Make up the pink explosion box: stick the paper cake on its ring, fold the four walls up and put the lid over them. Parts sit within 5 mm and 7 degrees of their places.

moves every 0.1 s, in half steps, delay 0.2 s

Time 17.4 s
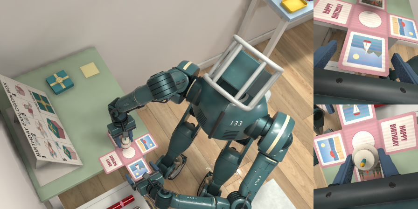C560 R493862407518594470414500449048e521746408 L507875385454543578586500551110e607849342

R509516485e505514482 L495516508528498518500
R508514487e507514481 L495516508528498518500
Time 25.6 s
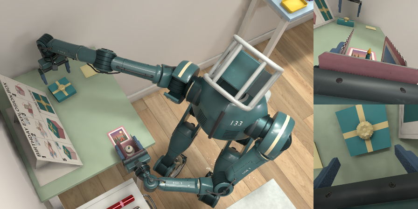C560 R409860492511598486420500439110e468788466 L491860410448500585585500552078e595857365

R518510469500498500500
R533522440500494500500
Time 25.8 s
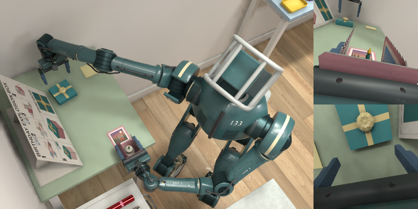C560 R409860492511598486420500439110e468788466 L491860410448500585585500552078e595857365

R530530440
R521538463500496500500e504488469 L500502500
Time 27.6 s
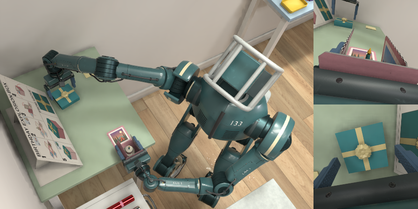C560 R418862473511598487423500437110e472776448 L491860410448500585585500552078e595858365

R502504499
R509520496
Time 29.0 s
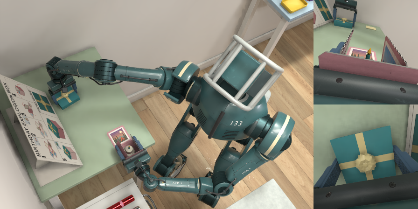C560 R420872472511598486423500437096e470780447 L491860411448500585585500552078e595858365

R523478488491502494494 L498494504
R548456471482504488500 L496486505
R563448461476504485500 L495482508
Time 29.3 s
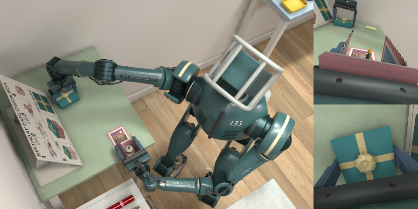C560 R420872471512598486422500437096e471778447 L490860411448500585585500552078e595858365

R572450456474504481500 L493482512
R578462454471504478500 L491482515
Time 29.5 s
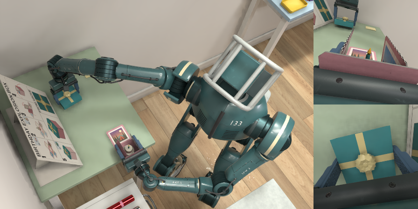C560 R426866468516596478421499438096e473772447 L490858411448500585585500552078e594857365

R581474452471504478504e518462512 L489480517
R584486450473506480500e516468514 L489484519
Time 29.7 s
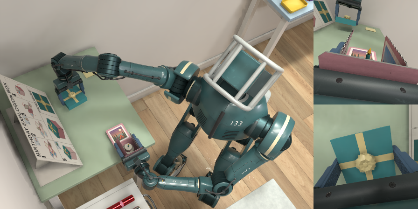C560 R434861463522592468420498440095e475767447 L489856413448500585585500552078e593856365

R588494448473506480500e514474510 L489488519
R589496447473504480500e510482512 L489490517
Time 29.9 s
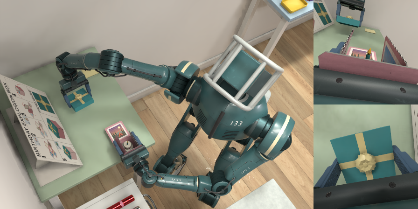C560 R443859458528586458419498442095e477763448 L488854415448500585585500552078e592855366

R588496448473504480500 L489492517
R586494449473504480500 L491494515
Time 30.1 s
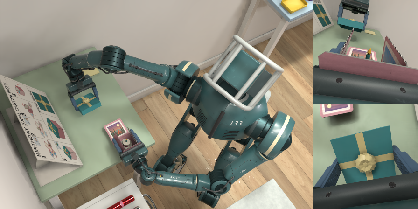C560 R455858450534577446417498444095e479761450 L486852417448500585585500552078e590855366

R581494452474504481500 L493494512
R563496461480504484500 L494496509
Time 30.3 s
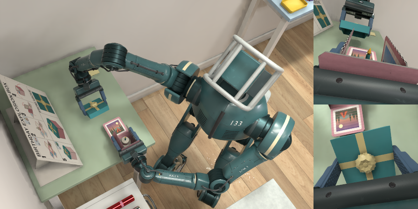C560 R462858446538571440416499446095e479760451 L486852419448500585585500552078e589854367

R543498474485502488500 L495498508
R521498489 L498498504
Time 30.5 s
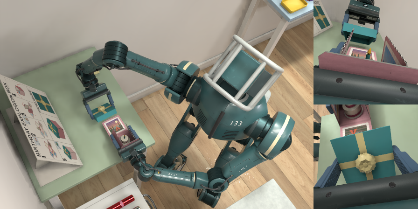C560 R471857441541562433415499447095e480759452 L485851420448500585585500552078e589854368

hold
hold
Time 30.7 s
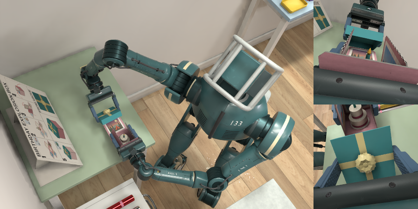C560 R474857439543557430415500448095e479759453 L484851420448500585585500552078e588854368

R500500500
R502500499
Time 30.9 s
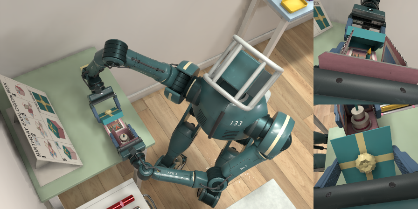C560 R475857439543557430415500448095e480759453 L484851421448500585585500552078e588854368

R508498487
R516496477
R516492477
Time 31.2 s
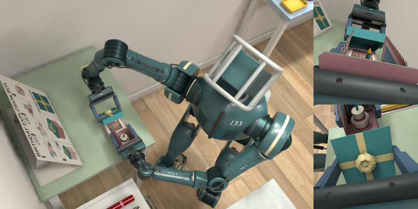C560 R475857438543557430415500448095e480759452 L484851421448500585585500552078e588854368

R512488482
R507476488
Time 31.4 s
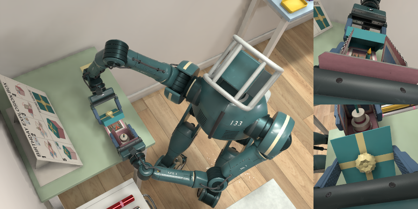C560 R477856435543557430415500448095e481757451 L485851420448500585585500552078e588854368

R506462491
R507458488503500501500 L500504500
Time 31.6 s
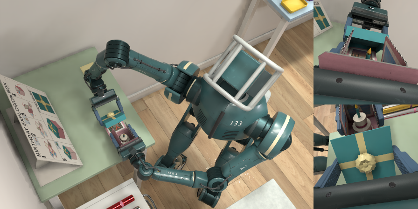C560 R478855434543558430415500448095e483755450 L484851420448500585585500552078e588854368

R512462482507500503500 L500508500
R515476476515500509500e549458461 L500512500
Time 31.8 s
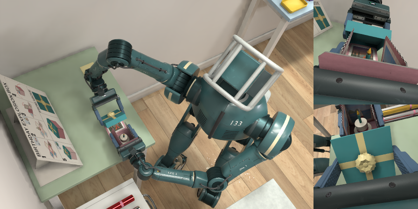C560 R479849432542558431415500448095e486751447 L484851420448500585585500552078e588854368

R518488469524500515500 L500516500
R520496465528500518500 L501520502
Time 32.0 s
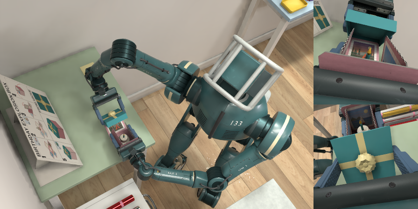C560 R480846431541561433414500448095e491747443 L484852420448500585585500552078e589854369

R520502465531500518500 L501520502
R521508467530500516500 L501520502e499496498
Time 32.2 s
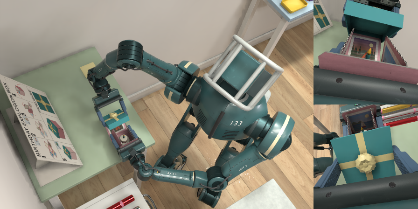C560 R483846426536573441415500448095e499743436 L485855420448500585585500552078e589855369

R521510467527500516500 L500518500e497494495
R521512467525500517500 L497518499499500498500
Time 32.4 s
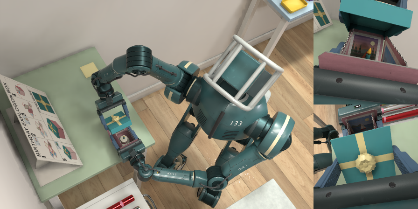C560 R484846423532579448415500448095e507741427 L485856421448500585585500552078e589854370

R520510468524500515500 L498514501496500498500
R518508472519500511500 L498508501496500498500
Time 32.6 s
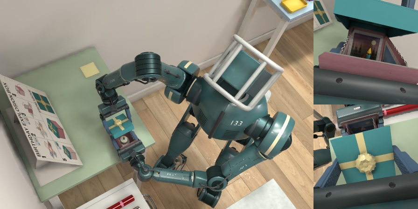C560 R487848418525587458415500448095e515740420 L484859421448500585585500552078e588854370

R517508475517500511500 L500506500e499494491
R511508481518500512500 L501504502499500498500
